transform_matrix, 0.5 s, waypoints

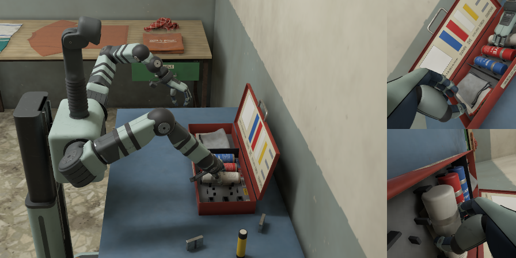R 571 36 27, 44 7 -90, 2 100 8, 36, tips 12 13 104, 18 61 105, 3 63 106, -10 63 102. L 426 299 225, 9 -2 -100, -98 17 -9, 23, tips 13 -21 104, 18 -57 105, 3 -57 105, -11 -57 103. Base. Camera 317 -1406 1132, 8 85 -52, 100 -8 3
right matrix: -0.900 0.018 0.436 0.571 0.053 0.996 0.068 0.036 -0.433 0.085 -0.897 0.027; gripper: 0.036; thumb: 0.012 0.013 0.104; index: 0.018 0.061 0.105; middle: 0.003 0.063 0.106; ring: -0.010 0.063 0.102
left matrix: -0.174 -0.980 0.091 0.426 -0.985 0.173 -0.018 0.299 0.002 -0.093 -0.996 0.225; gripper: 0.023; thumb: 0.013 -0.021 0.104; index: 0.018 -0.057 0.105; middle: 0.003 -0.057 0.105; ring: -0.011 -0.057 0.103
base: 0.000 0.000 0.000

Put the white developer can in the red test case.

right matrix: -0.900 0.018 0.436 0.571 0.053 0.996 0.068 0.036 -0.433 0.084 -0.897 0.022; gripper: 0.021; thumb: 0.014 0.040 0.097; index: 0.017 0.048 0.102; middle: 0.003 0.054 0.104; ring: -0.009 0.059 0.101
left matrix: -0.174 -0.980 0.091 0.426 -0.985 0.173 -0.017 0.299 0.001 -0.093 -0.996 0.225; thumb: 0.013 -0.022 0.104; ring: -0.011 -0.058 0.103
